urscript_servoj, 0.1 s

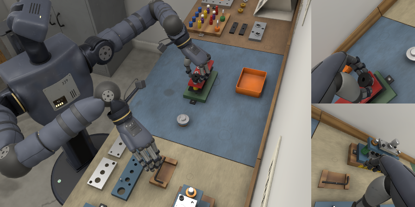R joints 103 10 -76 85 -115 97 -110, 573 37 152, 0 0 -100, 100 0 0, 96, tips 15 -12 123, 21 106 124, 4 106 125, -13 107 122, -28 104 102. L joints 11 95 14 121 82 -81 43, 442 413 115, 0 0 -100, -98 -21 0, 31, tips 15 -23 124, 23 -69 125, 6 -70 125, -10 -41 56, -22 -42 51. Torso joints 553. Camera 1002 -218 915, -54 40 -74, 68 73 -10
servoj([1.7958, 0.1729, -1.3195, 1.4785, -2.0025, 1.6924, -1.9155]) # right
rq_move(0) # right
set_thumb([0.015, -0.012, 0.123]) # right
set_index([0.021, 0.106, 0.124]) # right
set_middle([0.004, 0.106, 0.125]) # right
set_ring([-0.013, 0.107, 0.122]) # right
set_little([-0.028, 0.104, 0.102]) # right
servoj([0.1898, 1.6528, 0.2383, 2.1116, 1.4230, -1.4223, 0.7590]) # left
rq_move(172) # left
set_thumb([0.015, -0.023, 0.124]) # left
set_index([0.023, -0.069, 0.125]) # left
set_middle([0.006, -0.070, 0.125]) # left
set_ring([-0.010, -0.041, 0.056]) # left
set_little([-0.022, -0.042, 0.051]) # left
set_torso([0.553])

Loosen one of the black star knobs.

servoj([1.7956, 0.1718, -1.3198, 1.4766, -2.0027, 1.6917, -1.9163]) # right
servoj([0.0055, 1.9328, 0.2707, 2.1486, 1.3997, -1.4132, 1.3245]) # left
rq_move(212) # left
set_thumb([0.017, -0.041, 0.120]) # left
set_index([0.022, -0.062, 0.123]) # left
set_middle([0.006, -0.062, 0.123]) # left
set_ring([-0.010, -0.042, 0.056]) # left
